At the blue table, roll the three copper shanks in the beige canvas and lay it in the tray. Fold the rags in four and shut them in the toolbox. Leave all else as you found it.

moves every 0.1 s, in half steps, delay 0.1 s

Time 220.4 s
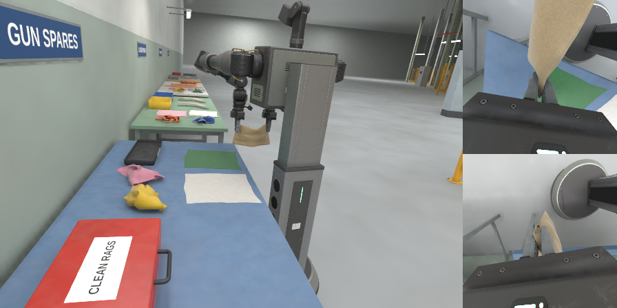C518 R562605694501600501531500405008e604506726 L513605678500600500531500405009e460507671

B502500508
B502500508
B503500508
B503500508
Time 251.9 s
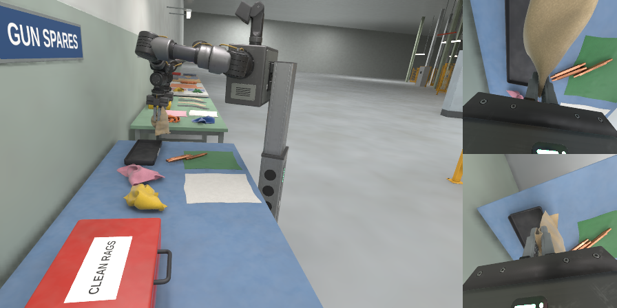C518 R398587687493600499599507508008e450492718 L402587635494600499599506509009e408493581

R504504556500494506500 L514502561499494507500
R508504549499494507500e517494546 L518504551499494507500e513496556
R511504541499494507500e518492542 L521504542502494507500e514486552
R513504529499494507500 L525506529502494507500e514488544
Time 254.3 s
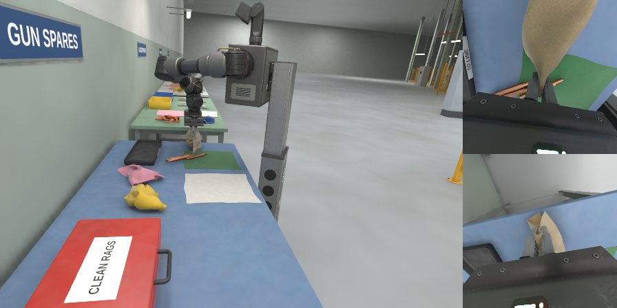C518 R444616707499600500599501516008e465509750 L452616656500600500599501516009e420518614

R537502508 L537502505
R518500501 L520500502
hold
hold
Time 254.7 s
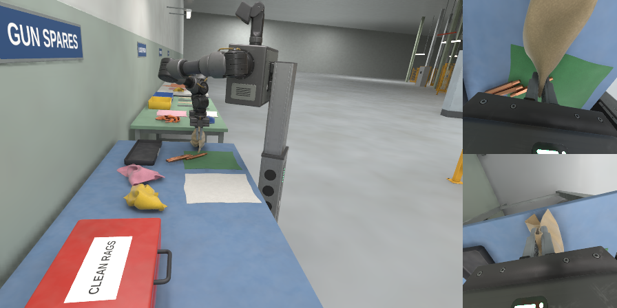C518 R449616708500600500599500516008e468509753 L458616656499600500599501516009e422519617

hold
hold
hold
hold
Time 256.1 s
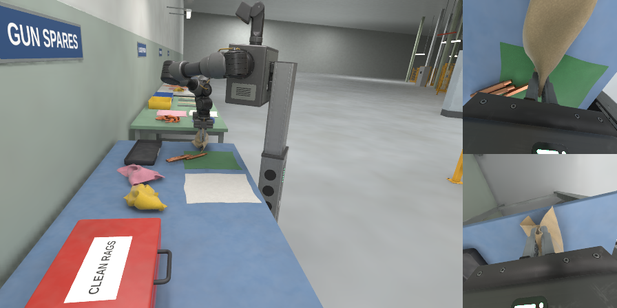C518 R454620709500600500599500516008e470515755 L463620657500600500599500516009e424523619

R482526496 L479528496
R479524496 L477524495
R477522495 L476520496500500500500
R474520495 L476520496
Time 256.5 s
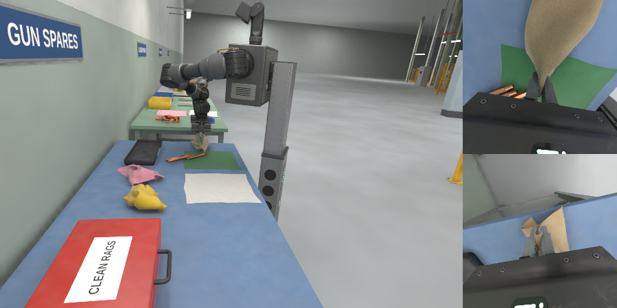C518 R450625708501600500599499516008e469519753 L459625656500600500599500516009e423526617

R474520495 L476522496
R476522496 L476522493
R479522496 L477522495
R479522496 L479522496
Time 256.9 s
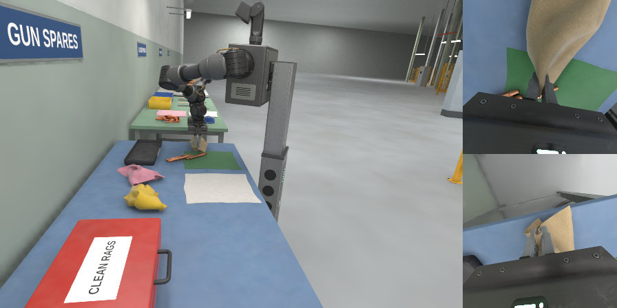C518 R445630707501600500599499516008e467522750 L454630655500600500599500516009e422529614

R483518498 L483518498
R489514497 L489512497
L493506499
R499502499
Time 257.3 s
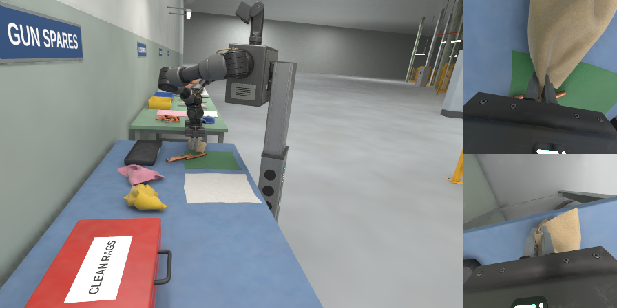C518 R443632707501600500599499516008e466524748 L451632655500600500599500516009e422530613

hold
hold
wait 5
R500500500500500500504 L500502500500500500503
hold
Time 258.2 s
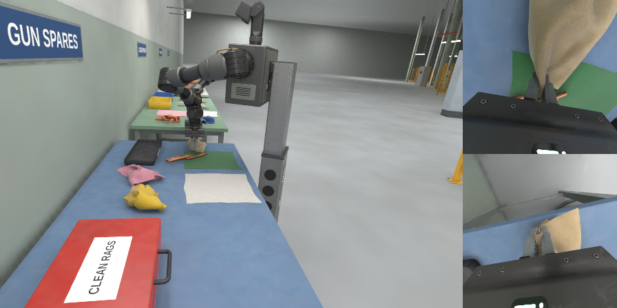C518 R443632707500600500599500516008e466524748 L451632655500600500599500516009e422530613

R500498500500500500515 L501500499500500500515e500494506
R500496500 L501494499
R500490500500500500505 L503490500500500500505
R503486500 L503486503
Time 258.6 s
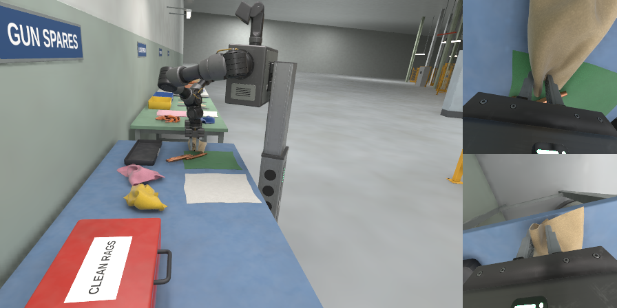C518 R443631707500600500599500516028e466523748 L451632655500600500599500516029e422529613

R506482500500500500505 L504482501500500500505
R510478501 L507476501
R510472501500500500505 L510472501500500500505
R513468501 L513468501
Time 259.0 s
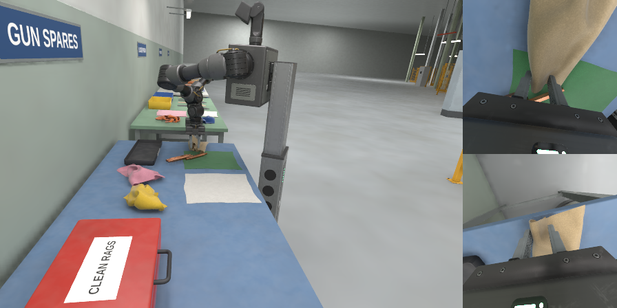C518 R444627707500600500599500516038e467521750 L453627655500600500599500516039e421526614

R513466501 L514466503
R511470503 L513470501
R507478501e502478507 L508478500
R504488501
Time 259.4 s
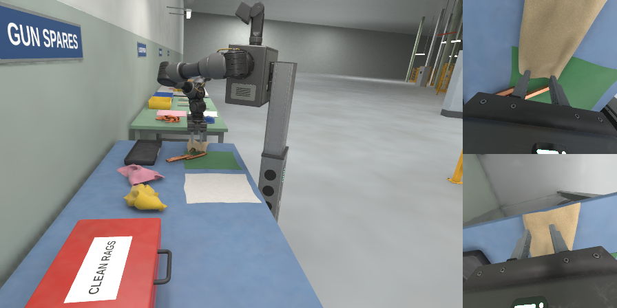C518 R446622707500600500599500516038e467517752 L455622656500600500599500516039e421523615

R503496500500500500503 L501496501500500500503
L500500500
hold
hold
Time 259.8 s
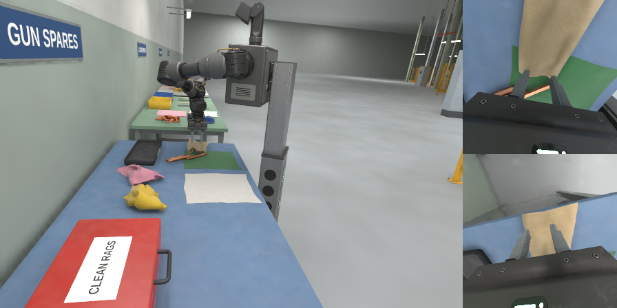C518 R447621707500600500599500516041e467516752 L455621656500600500599500516042e421523615

hold
R513500501500502500500 L507500513500504500500
R528502502500504500500 L515502525500506500503
R544506503500508500500 L525504540500508500500
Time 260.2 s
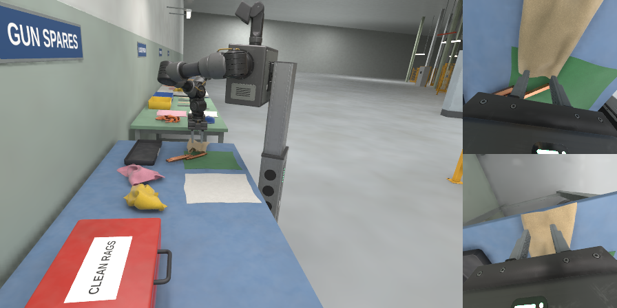C518 R449621707500600500599500515041e468516753 L456622658500600500599500514044e422523617

R552512506500510500500 L528508546500508500503
R552516506500512500500 L529512547500510500500
R547520503500512500500 L526516542500512500503
R535522501500510500500 L522520535500512500500
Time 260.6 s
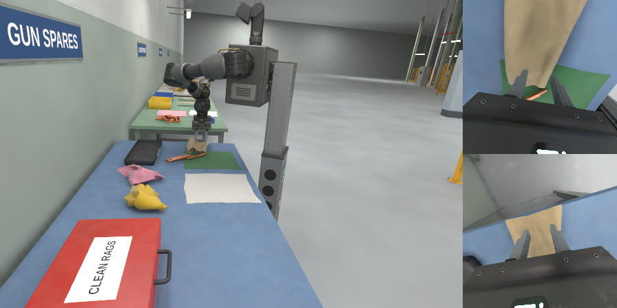C518 R459625708500600500600500506041e472520756 L462624667500600500600500506050e429525625

R531528499500510500500 L519522529500510500500
R521532501500508500500 L516528524500508500500e524534515
R517538500 L515532519e523548505
R508534500 L510532513e518544501
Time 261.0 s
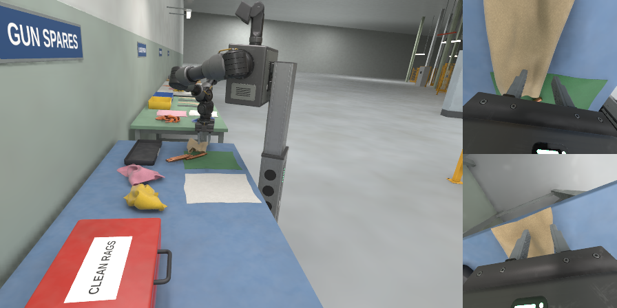C518 R463630709500600500600500502041e474525757 L465629672501600499600499502050e434531628

R506528500 L504524507
R500516500 L501514501
hold
hold
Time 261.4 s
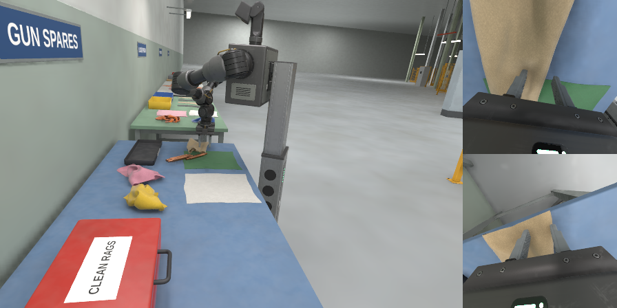C518 R464634709500600500600500502041e475528757 L465633673500600500600500502050e435535628

hold
L500500500
R501500499
R501502499 L500504500
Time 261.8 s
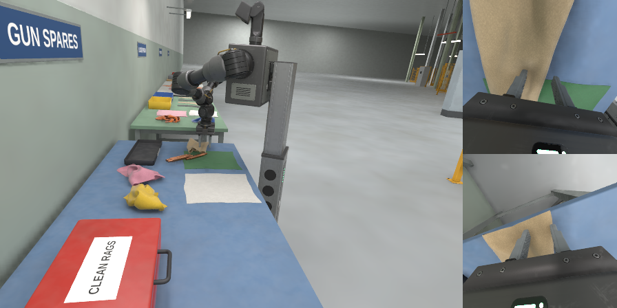C518 R464634708500600500600500502041e475528757 L465633673500600500600500502050e435535628

R501504499 L499506501
R500506500 L499510501
R500508500 L497512503501500501500e504518496
R500508500 L499514501e504524493
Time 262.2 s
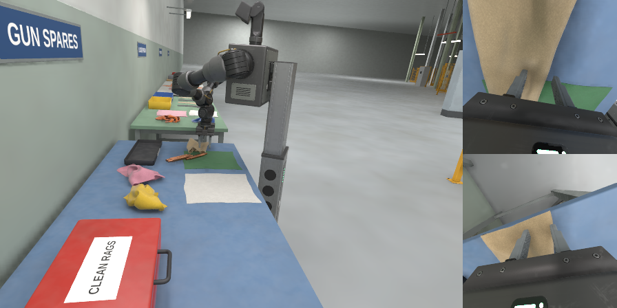C518 R464636708500600500600500502041e475529757 L465635673500600500600500502050e436536628

R500508500 L497514500e504524493
R500506500 L497512500e504516496
L499508501
R501502499
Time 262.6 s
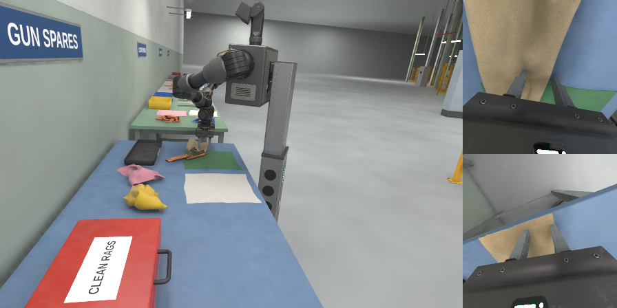C518 R464637708500600500600500502041e475530756 L465636673500600500600500502050e437540627

R501502499 L500502500
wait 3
R500502500 L500502500
L500504500
R500504500
R500504500500500500493 L500504500500500500494
hold
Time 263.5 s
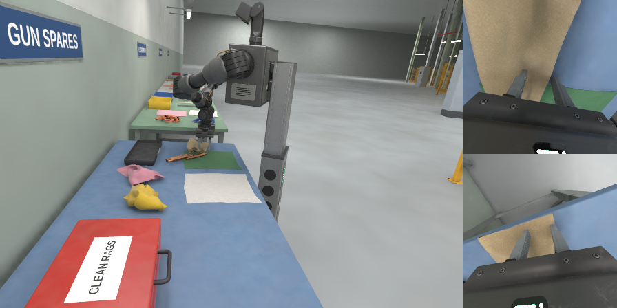C518 R464637708500600500600500502041e475530756 L465637673499600500600501502050e437540627

hold
L501504499
R499504501501500501497 L501504499499500499492
hold
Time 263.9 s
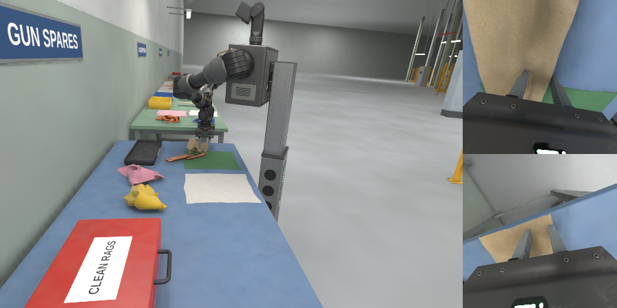C518 R464637708500600500600500502031e475530756 L465637673499600500600501502038e437540627

hold
R499504501500500500500
R499506501500500500494 L500504500501500499496
hold
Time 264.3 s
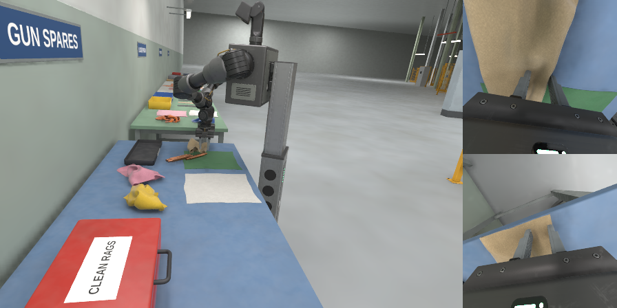C518 R464637708501600500600499502026e475530756 L465637673499600500600501502033e437540627

R499504501501500501496 L500506500501500499493
hold
L501504501
L501504501499500499500
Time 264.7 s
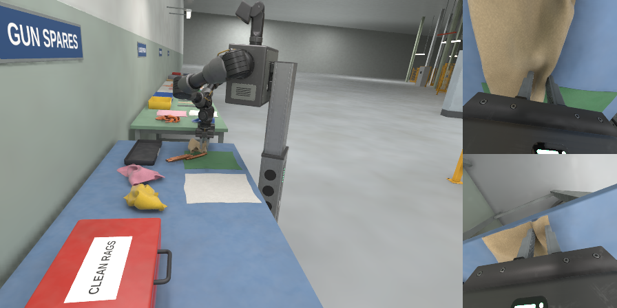C518 R464637708500600501600499502022e475530756 L464637673499600501600501502026e437540627

R499504501499500501495 L503504500499500499495
hold
R499504501500500500495 L501504499500500497493
hold
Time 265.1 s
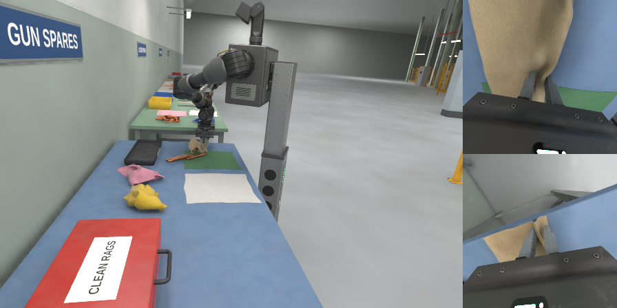C518 R464637708500600500600500502012e475530756 L465637673499600500600501502015e437540627

R497506500501500501497 L499506499500500500495
L500506500500500500500
R500504500500500500497 L500504500500500500494
L497504500499500499494
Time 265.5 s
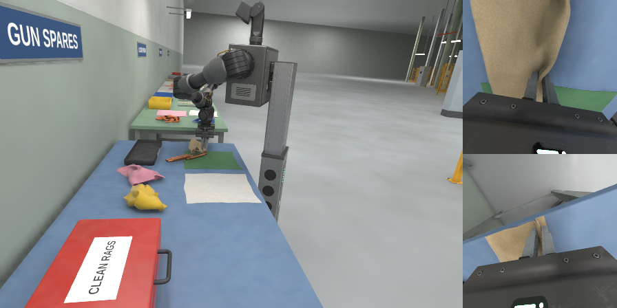C518 R464637708500600500600500502008e475530756 L465637673499600500600501502009e437540627

hold
hold
hold
hold
R497490500497496500500 L497494497504496501500
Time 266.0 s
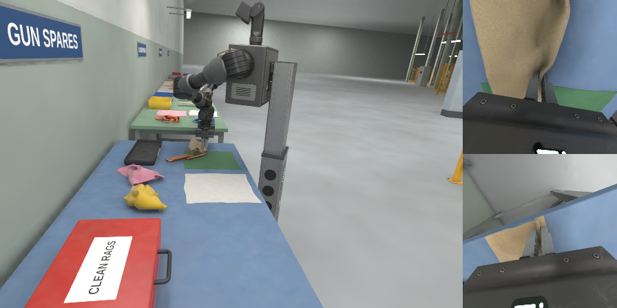C518 R464637708501600500600499503008e475530756 L465637673500600500600500502009e437540627

R496474499493492502500 L496480496508490500500
R491454497489488500500 L491462495513486501500
R489440495486486500500 L491450495516482501500
R486432495486484500500 L490442496514484503500
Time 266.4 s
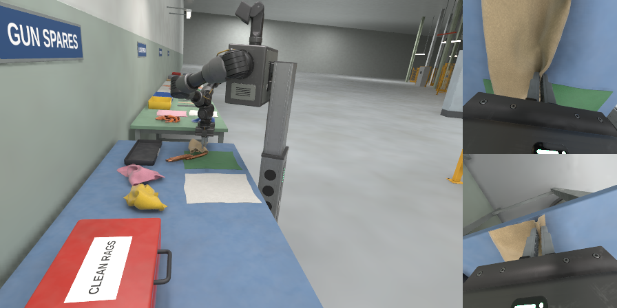C518 R463631708501600495600500508008e477524760 L464632673499600506600500508005e432538622

R484432496489486500500 L487444496511486503500
R479434496493492502500 L486448497
R476436496e493450502 L483450498503496503500
R472438495499500504500e490450499 L483450498500500503500e487458502
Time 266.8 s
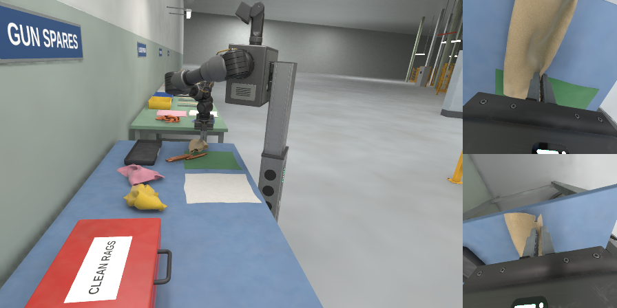C518 R459616707500599488599502516008e479515764 L461620672497599512599501517005e427532619

R469438492 L482450496499500504500e487444507
R469440492499500504500 L480452495e490430513
R467440494500500503500 L482452496499500504500e489436506
R467438494500500503500 L479448496499500504500e490432504
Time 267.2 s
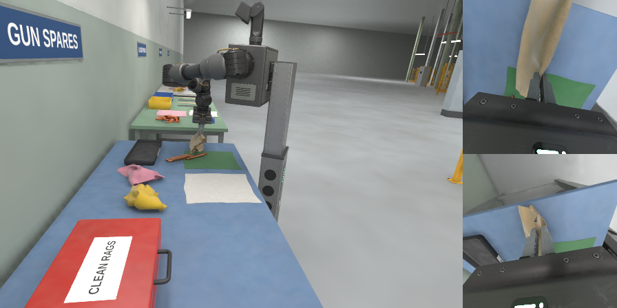C518 R453604706497599488599505516008e477506763 L457610671494599512599504517005e424520621

R464438494499500504500 L479446496499500504500e493430504
R469438495499500504500 L474444495499500504500e491432497
R469434495500500506500 L474440495499500504500e493438496
R470434494500500506500 L472436495499500504500e493436490
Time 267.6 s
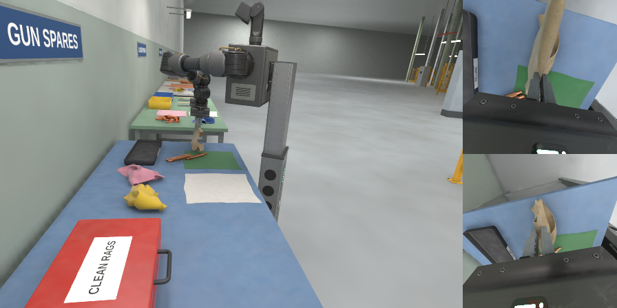C518 R446592705494599487598508516008e477496762 L452599671491599511598507517005e423507620

R472436495500500506500 L470436494497500506500e497420492
R470432494497500506500 L467430494499500507500e500420492
R470436494499500504500 L467436494e498430484
R467438494499500504500 L464438494499500504500e494442478
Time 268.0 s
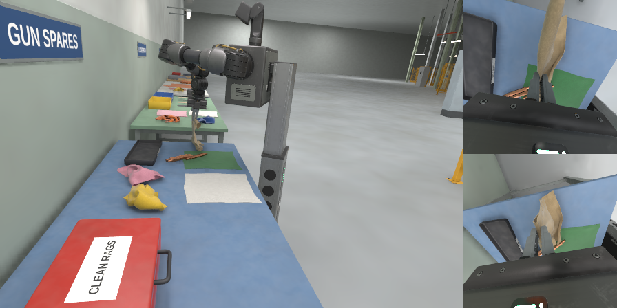C518 R441579704491599486598511516008e477488761 L446586670487599511598511517005e422493618

R463446492500500506500 L460444492497500506500
R459450491499500507500 L459448491499500507500e501446482
R456454491499500507500 L455454493499500507500e504440482
R452458493499500507500 L452458493499500507500e504444479
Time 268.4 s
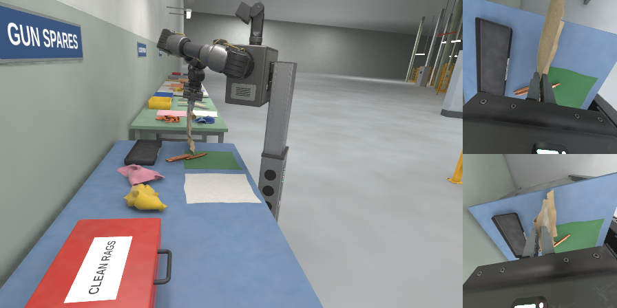C518 R434570702487598486598515516008e477482759 L439577668484598510598514516005e422482614

R449460493499500507500 L447460491499500507500
R442462491499500507500 L442462489499500507500
R438464490499500507500 L439466489499500507500
R433468489500500508500 L435468487499500507500
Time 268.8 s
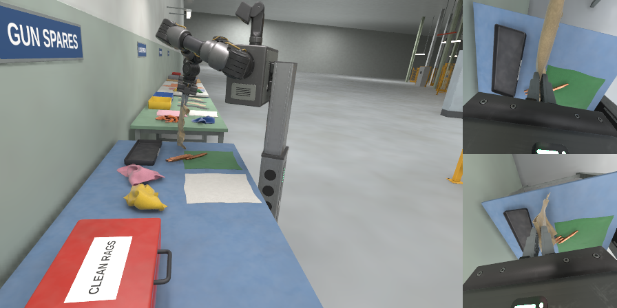C518 R424562701483597485597519516008e474478755 L429569667479597509597519516005e422475609

R436472489500500508500 L435472487499500507500
R446478490499500507500 L445478489499500507500
R460484492 L459486494
R479492496500500503500 L479492496499500504500
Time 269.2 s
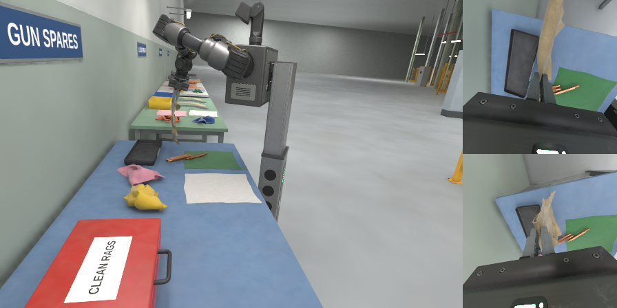C518 R411557699478596484596524516008e471477750 L416564664475596509596524516005e420473605

hold
hold
hold
hold
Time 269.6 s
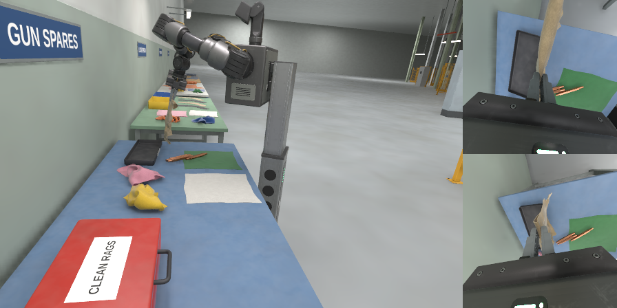C518 R410557699478596485596525516008e470477750 L415564664474596508596525516005e421472605

L500500500
hold
hold
hold
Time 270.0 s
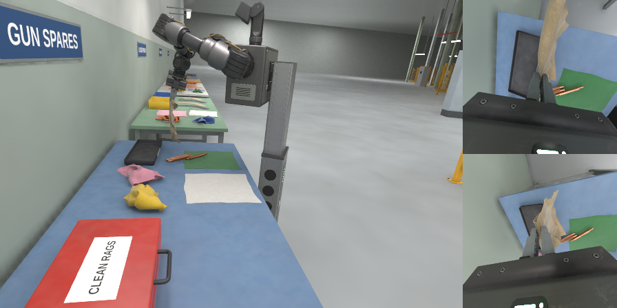C518 R410557699478596485596525516008e470477750 L415564664474596508596525516005e421472605

hold
hold
hold
hold
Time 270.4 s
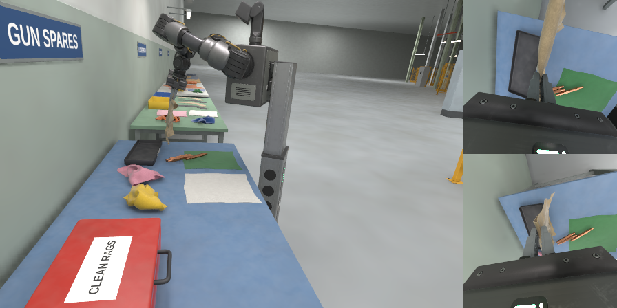C518 R410557699478596485596525516008e470477750 L415564664474596508596525516005e421472605

hold
hold
hold
hold
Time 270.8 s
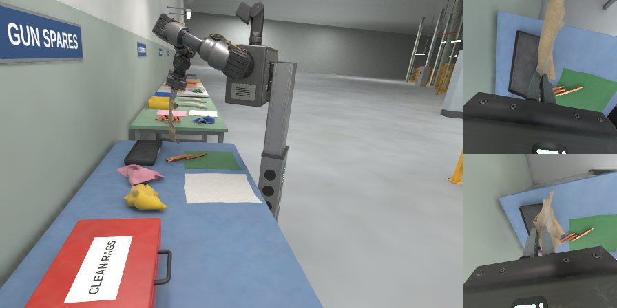C518 R410557699478596485596525516008e470477750 L415564664474596508596525516005e421472605

hold
hold
hold
hold
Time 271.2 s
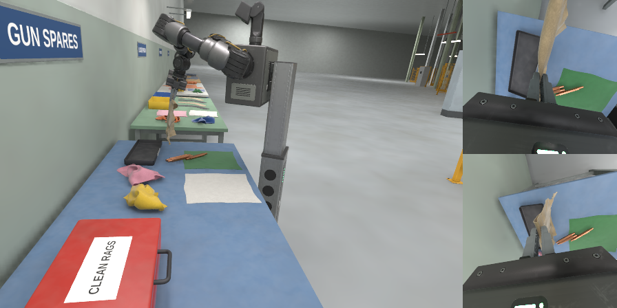C518 R410557699478596485596525516008e470477750 L415564664474596508596525516005e421472605

hold
hold
hold
hold
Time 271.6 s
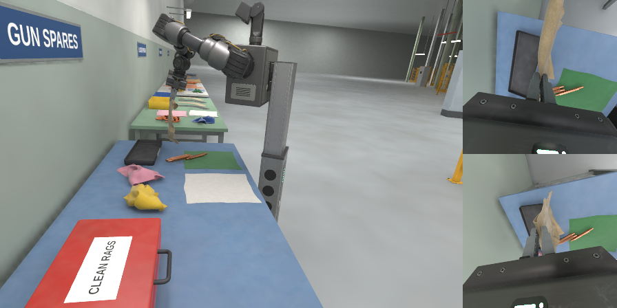C518 R410557699478596485596525516008e470477750 L415564664474596508596525516005e421472605

hold
hold
hold
hold
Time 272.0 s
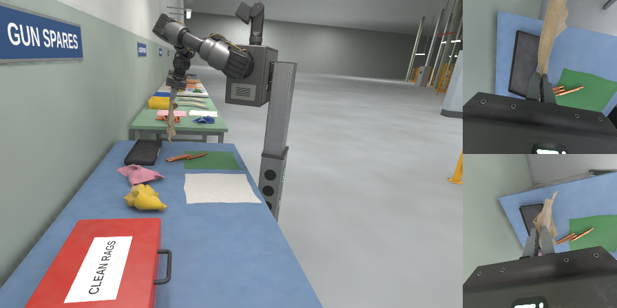C518 R410557699478596485596525516008e470477750 L415564664474596508596525516005e421472605

hold
hold
hold
hold
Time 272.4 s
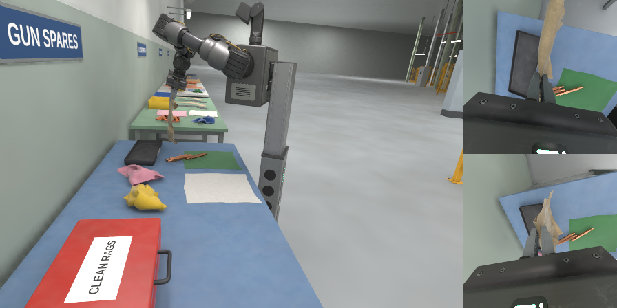C518 R410557699478596485596525516008e470477750 L415564664474596508596525516005e421472605

hold
hold
hold
hold
